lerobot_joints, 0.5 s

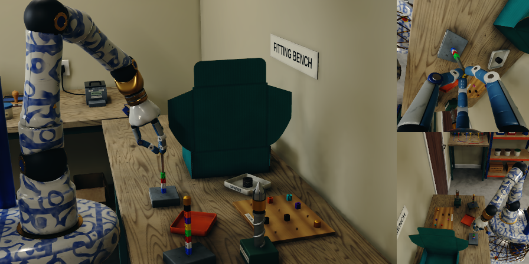R joints -115 -7 -68 129 -31 43 70, 364 210 1013, 34 0 -94, 94 -4 34, 8, tips 0 -8 147, 12 6 148, -12 7 148. Torso joints 518. Base. Camera 179 -1391 1554, 18 94 -30, 98 -19 -3
{"j1.pos": -115.0, "j2.pos": -6.7, "j3.pos": -68.0, "j4.pos": 129.5, "j5.pos": -30.7, "j6.pos": 42.9, "j7.pos": 69.7, "grip.pos": 6, "thumb_x.pos": 0.0, "thumb_y.pos": -8.1, "thumb_z.pos": 146.7, "index_x.pos": 12.4, "index_y.pos": 5.8, "index_z.pos": 147.8, "middle_x.pos": -12.4, "middle_y.pos": 6.7, "middle_z.pos": 147.8, "t1.pos": 517.9, "forward.pos": 0.0, "left.pos": 0.0, "turn_left.pos": 0.0}

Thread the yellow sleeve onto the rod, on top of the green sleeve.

{"j1.pos": -110.3, "j2.pos": 9.2, "j3.pos": -70.4, "j4.pos": 133.9, "j5.pos": -8.8, "j6.pos": 28.0, "j7.pos": 50.9, "grip.pos": 0, "thumb_x.pos": 0.0, "thumb_y.pos": -7.8, "thumb_z.pos": 146.6, "index_x.pos": 8.7, "index_y.pos": 4.9, "index_z.pos": 146.5, "middle_x.pos": -9.1, "middle_y.pos": 6.1, "middle_z.pos": 146.3, "t1.pos": 518.1, "forward.pos": 0.0, "left.pos": 0.0, "turn_left.pos": 0.0}
